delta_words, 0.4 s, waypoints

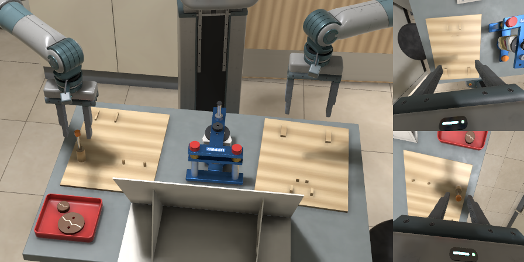R -304 1229 1269, 0 100 1, -100 0 8, 51. L 309 1148 1280, 0 100 0, -100 0 9, 96. Base. Camera 1342, 1 69 72, 100 -1 0

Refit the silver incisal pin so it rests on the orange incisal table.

R left 1 tipaway 0 close 51 L right 0 B500500500
